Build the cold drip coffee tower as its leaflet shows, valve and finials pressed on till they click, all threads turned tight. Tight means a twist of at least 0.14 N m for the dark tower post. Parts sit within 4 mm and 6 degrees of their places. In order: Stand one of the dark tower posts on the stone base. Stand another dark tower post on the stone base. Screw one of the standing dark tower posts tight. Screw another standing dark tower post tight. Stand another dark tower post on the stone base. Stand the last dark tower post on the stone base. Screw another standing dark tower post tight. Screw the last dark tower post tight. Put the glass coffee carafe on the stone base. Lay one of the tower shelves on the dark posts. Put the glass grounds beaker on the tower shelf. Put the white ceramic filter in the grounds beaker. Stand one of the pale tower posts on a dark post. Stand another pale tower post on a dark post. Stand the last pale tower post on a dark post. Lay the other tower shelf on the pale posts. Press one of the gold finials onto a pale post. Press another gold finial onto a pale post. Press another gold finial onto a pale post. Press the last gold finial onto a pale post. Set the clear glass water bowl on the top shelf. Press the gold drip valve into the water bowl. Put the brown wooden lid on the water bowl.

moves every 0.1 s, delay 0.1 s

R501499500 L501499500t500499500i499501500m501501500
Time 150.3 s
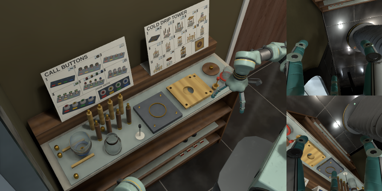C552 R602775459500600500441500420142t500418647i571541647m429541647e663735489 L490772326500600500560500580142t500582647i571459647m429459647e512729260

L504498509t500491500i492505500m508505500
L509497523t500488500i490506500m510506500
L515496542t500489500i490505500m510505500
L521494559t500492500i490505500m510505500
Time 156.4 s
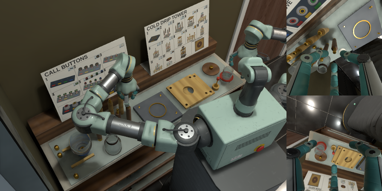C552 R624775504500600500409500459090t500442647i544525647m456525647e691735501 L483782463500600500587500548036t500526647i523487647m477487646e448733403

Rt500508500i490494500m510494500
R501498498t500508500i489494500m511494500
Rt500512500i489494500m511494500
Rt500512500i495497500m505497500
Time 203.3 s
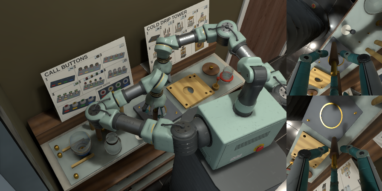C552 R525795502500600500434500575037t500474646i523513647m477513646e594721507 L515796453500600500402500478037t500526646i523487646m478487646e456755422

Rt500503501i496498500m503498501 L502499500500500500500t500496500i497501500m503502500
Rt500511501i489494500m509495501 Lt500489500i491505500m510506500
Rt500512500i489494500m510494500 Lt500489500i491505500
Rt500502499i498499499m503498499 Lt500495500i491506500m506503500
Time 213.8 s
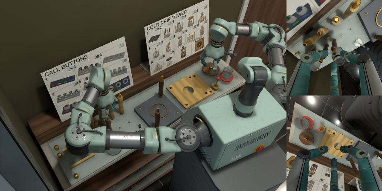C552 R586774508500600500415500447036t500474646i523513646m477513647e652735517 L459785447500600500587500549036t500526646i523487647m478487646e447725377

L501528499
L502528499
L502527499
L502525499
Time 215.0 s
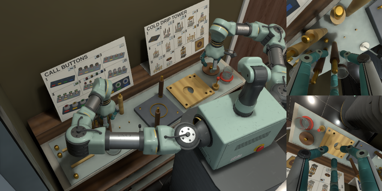C552 R586774508500600500415500447036t500474646i523513646m477513647e652735517 L459801447500600500588500548035t500526646i523487647m478487646e446730378

Lt500489500i490506500
Lt500494497i491505495m509505496
Lt500484490i478513484m521512485
Lt500476484i469518474m530518475
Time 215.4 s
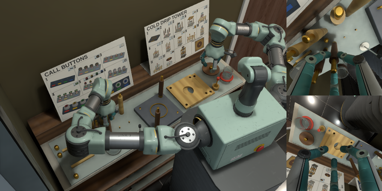C552 R586774508500600500415500447036t500474646i523513646m477513647e652735517 L459801447500600500588500548020t500518647i516491647m484491647e446730378

Lt500475484i469518475m531517475
Lt500474483i468518473m532518474
L503491500i467519473
L505477501
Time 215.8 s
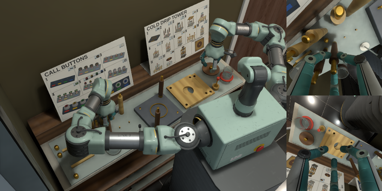C552 R586774508500600500415500447036t500474646i523513646m477513647e652735517 L458801447500600500588500548018t500516645i515491646m485492645e446730378

L514463507t500475484
L528453515
L544455524
L558466531e505476551
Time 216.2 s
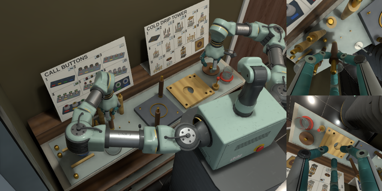C552 R586774508500600500415500447036t500474646i523513646m477513647e652735517 L463791450500600500588500548018t500516645i515491646m485492645e447727380

L567479535e508478561
L572490536e512483568
L575496535e516488572
L577499531
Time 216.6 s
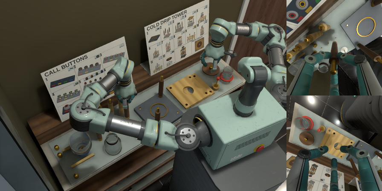C552 R586774508500600500415500447036t500474646i523513646m477513647e652735517 L484784461499600500588501548018t500516645i515491646m485492645e449720397

L579500526
L580500521
L581500516
L582500512
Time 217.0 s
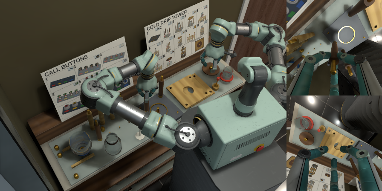C552 R586774508500600500415500447036t500474646i523513646m477513647e652735517 L508784470499600500588501548018t500516645i515491646m485492645e456717420

L582502509
L580505507
L571509505500501499500
L556514503
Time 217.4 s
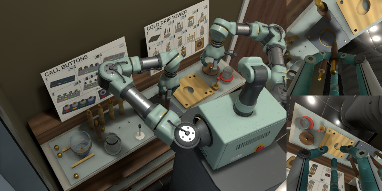C552 R586774508500600500415500447036t500474646i523513646m477513647e652735517 L534786473499600500588501548018t500516645i515491646m485492645e470718442

L537514501
hold
L507504499
hold
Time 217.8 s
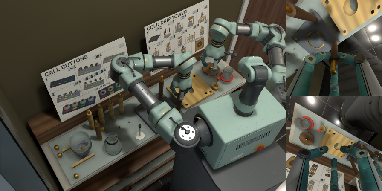C552 R586774508500600500415500447036t500474646i523513646m477513647e652735517 L546790474500600499588501548018t500516645i515491646m485492645e480721453

hold
hold
Lm533518473
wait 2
L499499498
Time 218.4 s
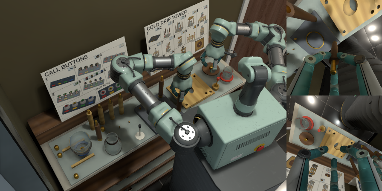C552 R586774508500600500415500447036t500474646i523513646m477513647e652735517 L547790474500600500588500547018t500516645i515491646m485492645e480722453

hold
hold
hold
L498499499
L497499499
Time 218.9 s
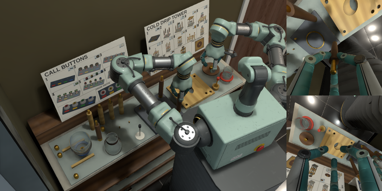C552 R586774508500600500415500447036t500474646i523513646m477513647e652735517 L546790474500600500588500547018t500516645i515491646m485492645e480722453

L497501499
L498502499
L499505499
L499507499
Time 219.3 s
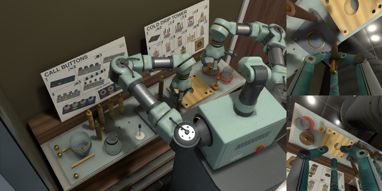C552 R586774508500600500415500447036t500474646i523513646m477513647e652735517 L545791474500600499588500547018t500516645i515491646m485492645e480722453

L500508499
L500508499
hold
hold
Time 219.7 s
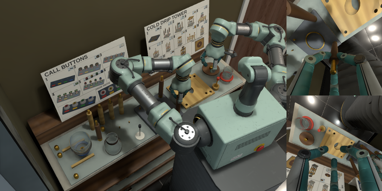C552 R586774508500600500415500447036t500474646i523513646m477513647e652735517 L546794474500600500588500547018t500517645i515492646m485492645e479724453

hold
hold
L499500499500524500500
L501500499500548500500
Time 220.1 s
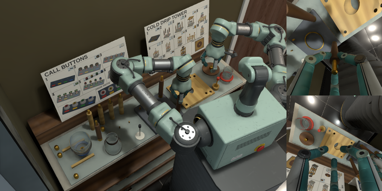C552 R586774508500600500415500447036t500474646i523513646m477513647e652735517 L546794474500600500588500547018t500518645i514492645m485493645e480724453

L501500499500568500500
L501500498500576500500
L501500498500579500500
L500500498500580500500
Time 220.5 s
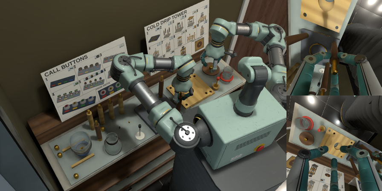C552 R586774508500600500415500447036t500474646i523513646m477513647e652735517 L546794474500600500598500479018t500517645i514491645m485493645e481720454

L500500498500580500500
L500500498500576500500
L500500498500555500500
L500500498500532500500
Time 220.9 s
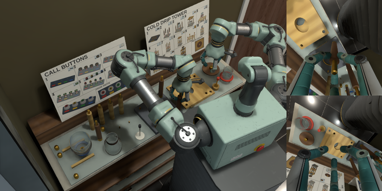C552 R586774508500600500415500447036t500474646i523513646m477513647e652735517 L546794474499600500548500412018t500517645i514491645m485493645e483714453

hold
hold
hold
hold
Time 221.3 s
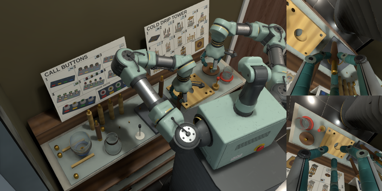C552 R586774508500600500415500447036t500474646i523513646m477513647e652735517 L546794474500600500531501405018t500517645i514491645m485493645e484712453

Lt500486493i482511489m519510489
L500500498500499500500t500501500i499500500m501500500
Lt500502500i501499500m499499500
L500498498t500503500i502499500m498499500
L500487499t500503500i502499500m498499500
L500470499t500505500i505498500m496497500
